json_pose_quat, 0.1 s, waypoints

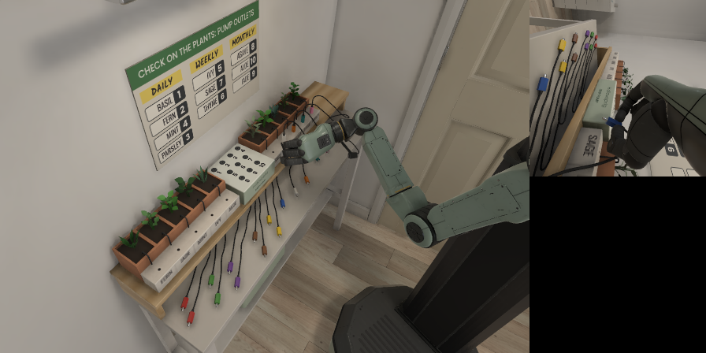R 241 -573 165, 47 -73 -50, 88 42 21, 0, tips 22 42 128, 26 67 131, 8 54 76, -13 52 68. Base. Camera 733 48 884, -39 -57 -72, -83 56 0
{"arm": {"position": [0.241, -0.573, 0.165], "rotation": [0.467, 0.505, 0.702, -0.184], "gripper": 0.000, "thumb": [0.022, 0.042, 0.128], "index": [0.026, 0.067, 0.131], "middle": [0.008, 0.054, 0.076], "ring": [-0.013, 0.052, 0.068]}, "base": [0.000, 0.000, 0.000]}

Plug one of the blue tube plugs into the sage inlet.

{"arm": {"position": [0.241, -0.620, 0.176], "rotation": [0.563, 0.378, 0.696, -0.237], "thumb": [0.024, 0.059, 0.119], "index": [0.028, 0.051, 0.121]}}
